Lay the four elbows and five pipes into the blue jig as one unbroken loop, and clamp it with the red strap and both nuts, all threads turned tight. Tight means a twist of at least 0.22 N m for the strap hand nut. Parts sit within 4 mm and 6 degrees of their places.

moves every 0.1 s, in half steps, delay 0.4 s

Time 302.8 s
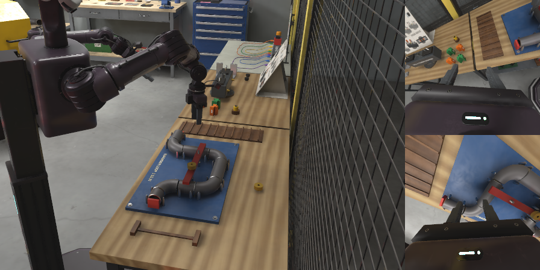C527 R500668618499600498537499407047e480572549 L449644696577564503468542415067e322598673

hold
R510500485500500500510
R524500466500498500500
R542502446502496501500
R557504430502496501500
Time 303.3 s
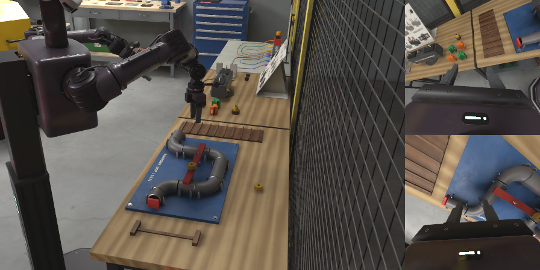C527 R499668619500600499539499408047e480572551 L447643697577564504470542414067e321598673

R566506418500494500500e530512443
R568506417500494500500e529516442
R568506417500494500500e525520445
R566506416501494498500
R566506416501494498500
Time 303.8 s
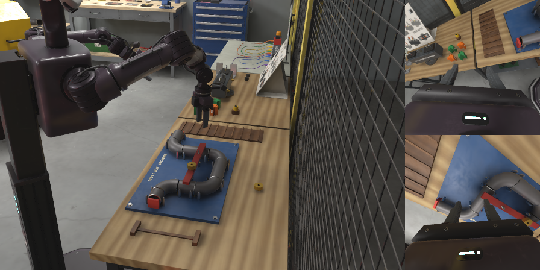C527 R508668609499600499541500409058e485572542 L447644697577564504470542414067e321598673

R568506417500494500500e513518456
R568504417500496500500e512524462
R569506415500496500500
R569506415500494500500e507520471
R568508417501494498500
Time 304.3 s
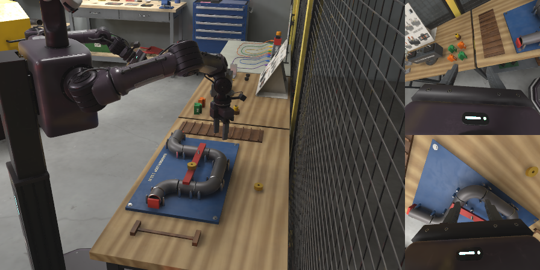C527 R528671584500600500547500412057e492576522 L447644697577564504470542414067e321598672

R566510416501494498500
R566516418500494500500e507532498
R561532425500496500500e509546510
R553550435500496500500e509554514
R530560460e508556518
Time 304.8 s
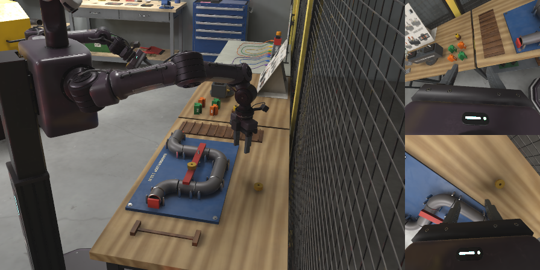C527 R547673562500600500551500414057e493581513 L447644697577564504470542414067e321598672

R508562484e503550520
R499546497e504538519
R497526501e502526516
R496510499e500516511
R497504497
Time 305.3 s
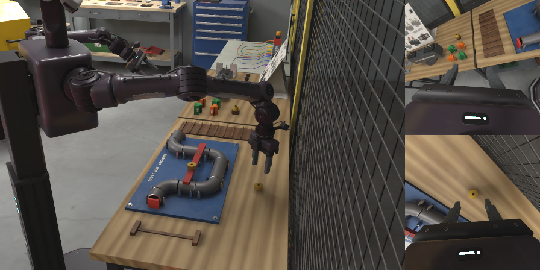C527 R560683546499600500555501416057e495591514 L447643697577564504470542414067e321598673

hold
R496500499
hold
hold
hold
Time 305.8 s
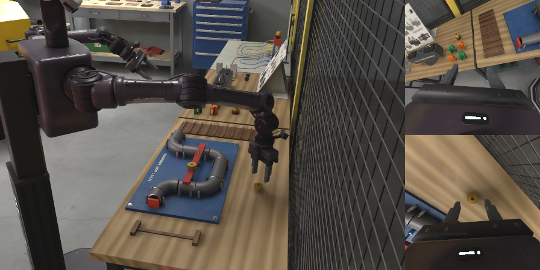C527 R560691546500600500555500416057e495597516 L447643697577564504470542414067e321598672

hold
R494498498
hold
R496498499
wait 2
R494516498
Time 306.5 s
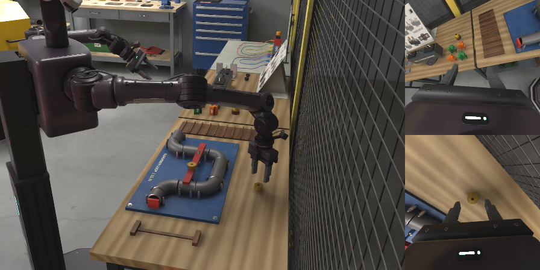C527 R560691546500600500555500416057e495597515 L447644697577564504470542414067e321598672

R493532497
R493544495
R495544496501500498460
R494538498499500497460
R496524499501500498460
R498510499
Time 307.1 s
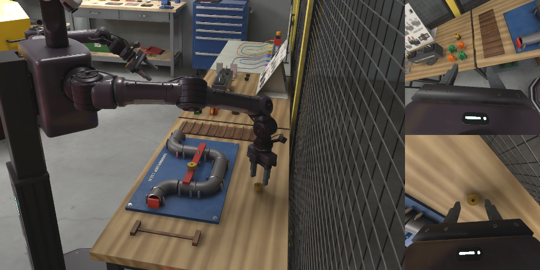C527 R560695546499600500554500416057e495598516 L447644697577564504470542414067e321598672

R497502497500500500460
R496498499500500500460
hold
hold
hold
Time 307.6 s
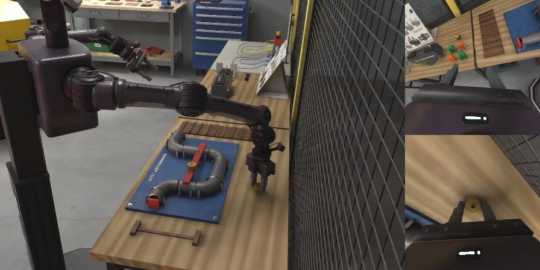C527 R559703546500600500554500416034e495603517 L447644697577564504470542414067e321598672

hold
R497480497
R497458497
R496428499
R491406501500498500500
R480396507500490500500
R464400516499482502500
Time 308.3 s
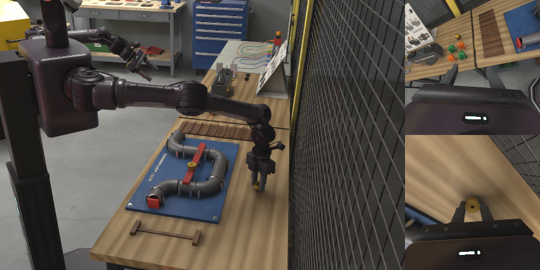C527 R559699546501600500555500416033e495601515 L447644697577564504470542414067e321598672

R449422527499474502500
R435450535499466502500
R430476537500462500500
R432490538500462500500
R432496538499462502500e497486503
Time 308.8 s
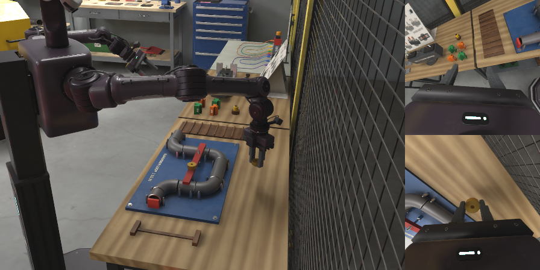C527 R554676549501600500562500422033e495588508 L447643697577564504470542414067e321598672

R432498538499464502500e497486507
R432498538500464500500
R430498537500462500500
R430498537502462501500
R432498538502464501500
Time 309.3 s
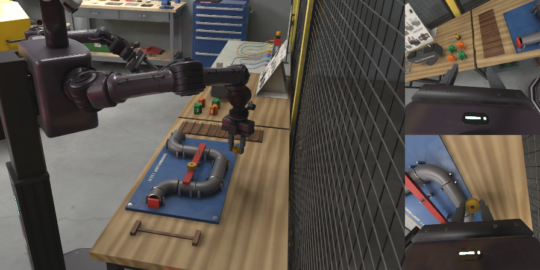C527 R536671560500600500586500449033e493582503 L447644697577564504470542414067e321598673

R432500538500464500500
R432498538500462500500
R435496535499464502500
R443496532499468502500
R460494521500478500500e498488523
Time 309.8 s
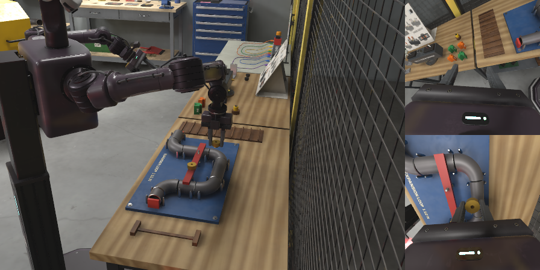C527 R518671571501600500598499482033e493580504 L447643697577564504470542414067e321598673

R479492509502490501500
R491492501502496501500
R496496499
hold
hold
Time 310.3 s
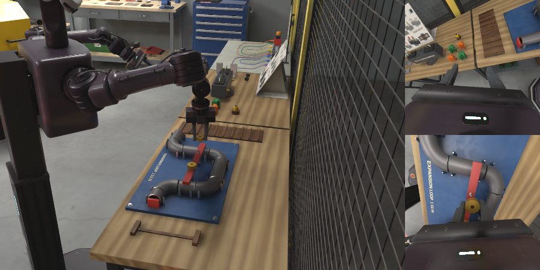C527 R503670580501600500600499509033e492577510 L447644697577564504470542414067e321598673

hold
hold
hold
R501498496
hold
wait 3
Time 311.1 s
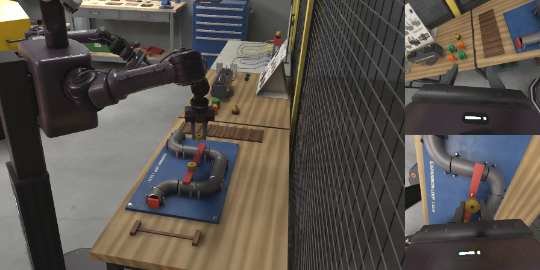C527 R503670580500600500599500510033e492577510 L447644697577564504470542414067e321598673

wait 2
R499512497
R499526497
R497538497
R497540497
R499532497
R499520497
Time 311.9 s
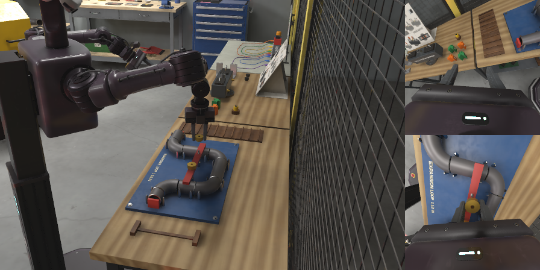C527 R503672580500600500599500510033e492577511 L447644697577564504470542414067e321598673

R499512497
R499510497
R499508497
R499506497
hold
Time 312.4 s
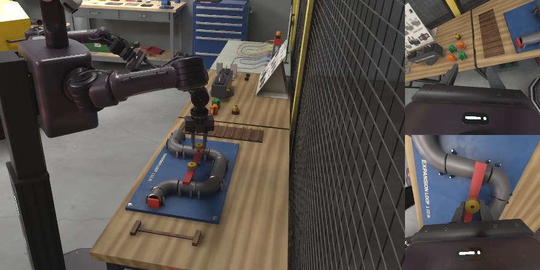C527 R503680580500600500599500510033e494582512 L447644697577564504470542414067e321598673

R499500497
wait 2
R499504497
R499508497
R499506497
R499504497499506502500
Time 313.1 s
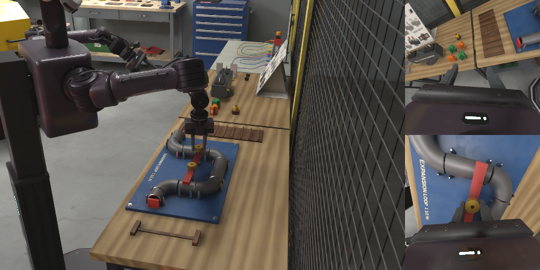C527 R503682580500600500599500510033e494583513 L447644697577564504470542414067e321598673

R499502497500542500500
R499502497500582500500
R499502497502600501500e503516499
R499502497502604501500
R499502497500604500500
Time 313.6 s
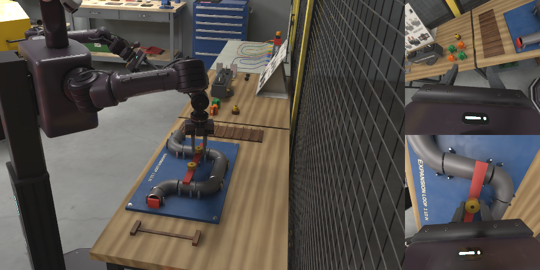C527 R503684580500600500600500509032e494584513 L447644697577564504470542414067e321598673

R499502497500604500500e503516499
R499502497502604501500e500502506
R499502497500604500500
R499502497500604500500e500502504
R499502497502604501500e500500506
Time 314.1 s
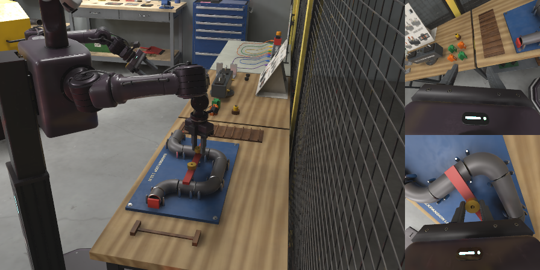C527 R503684580500600500570500429032e495588512 L447644697577564504470542414067e321598673

R499502497502602501500
R500502496500602500500e500506504
R500502496500604500500e500500506
R500502496502604501500
R500502496500602500500e500498506
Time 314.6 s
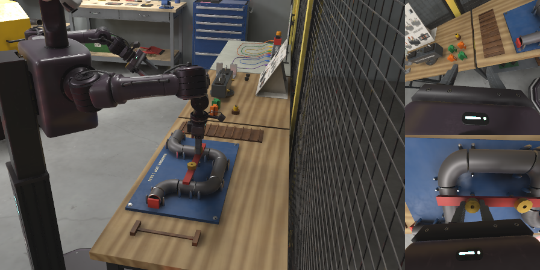C527 R503684580500600500480500402032e495588512 L447644697577564504470542414067e321598673

R500502496500602500500
R500502496500604500500e500504504
R500502496500604500500e500496506
R500502496500602500500
R498502495500602500500e500500506
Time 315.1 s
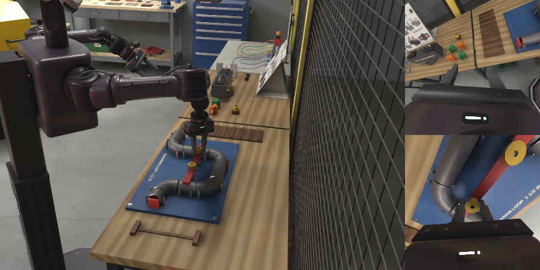C527 R503684581500600500405500470032e495589511 L447644697577564504470542414067e321598673

R498502495500602500500e499496508
R498502495500602500510
R498502495500602500500
R498502495500596500500e502518501
R499502497500560500500
